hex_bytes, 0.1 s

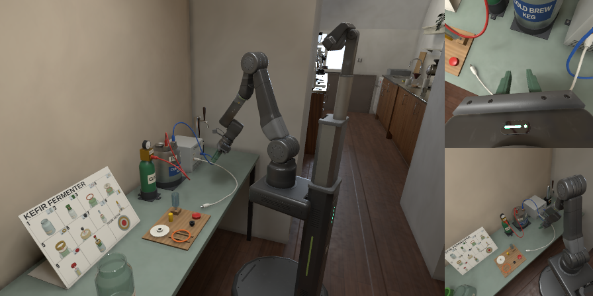R -42 642 1483, -54 83 -10, -9 6 99, 32. Base. Camera 1593, 0 36 93, 100 -1 0

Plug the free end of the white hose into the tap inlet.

82C6AE8708637F66E8B5B800800800
